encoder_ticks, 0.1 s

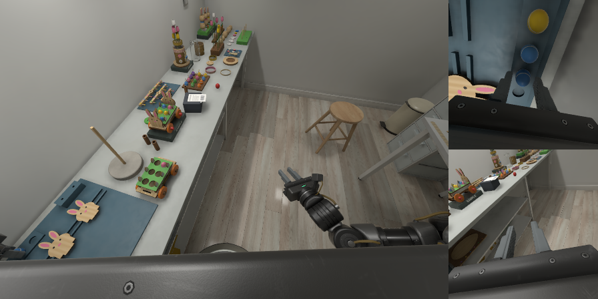R joints 24 55 -97 123 62 -29 -149, 442 -261 149, 91 25 -34, 27 -96 0, 30. L joints 61 87 -122 70 -30 16 64, 205 755 43, 0 0 -100, 33 94 0, 40. Torso joints 813. Base. Camera 123 -2 750, 59 -2 -81, -3 -100 0
2320,2679,943,3453,2752,1716,352,30,2741,3036,655,2847,1710,2226,2775,40,813,0,0,2048

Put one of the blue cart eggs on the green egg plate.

2320,2679,943,3453,2752,1716,352,30,2741,3035,655,2847,1710,2226,2775,15,813,0,0,2048
